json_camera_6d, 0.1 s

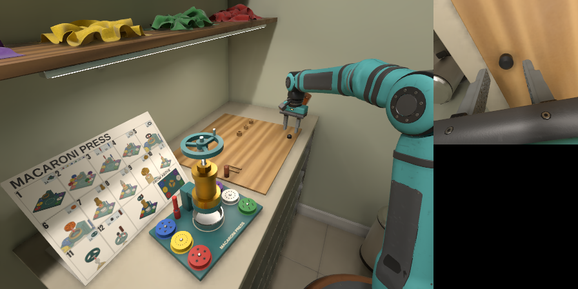R 351 -75 1048, 4 85 52, -76 -31 57, 44. Camera 559, -4 -85 -52
{"arm": {"position": [0.351, -0.075, 1.048], "rotation": [-0.646, 0.418, -0.639, -0.763, -0.314, 0.566], "gripper": 0.044}}

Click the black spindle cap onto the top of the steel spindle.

{"arm": {"position": [0.352, -0.073, 1.051], "rotation": [-0.646, 0.422, -0.636, -0.762, -0.315, 0.566], "gripper": 0.044}}
